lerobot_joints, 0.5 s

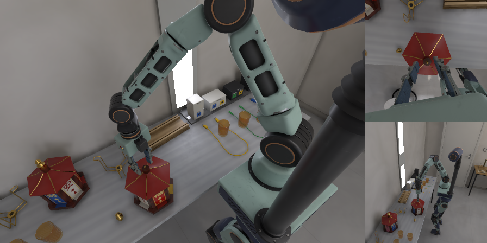R joints -19 29 35 113 -23 45 48, 329 328 245, 0 0 -100, 32 -95 0, 48. Torso joints 432. Base. Camera -113 389 873, 61 -34 -71, -54 -84 -7
{"j1.pos": -19.0, "j2.pos": 29.0, "j3.pos": 35.0, "j4.pos": 112.5, "j5.pos": -22.8, "j6.pos": 45.4, "j7.pos": 48.3, "grip.pos": 35, "t1.pos": 431.8, "forward.pos": 0.0, "left.pos": 0.0, "turn_left.pos": 0.0}

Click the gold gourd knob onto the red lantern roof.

{"j1.pos": -31.9, "j2.pos": 36.7, "j3.pos": 33.8, "j4.pos": 95.4, "j5.pos": -23.7, "j6.pos": 55.2, "j7.pos": 55.5, "grip.pos": 34, "t1.pos": 431.7, "forward.pos": -0.2, "left.pos": 0.0, "turn_left.pos": 0.0}
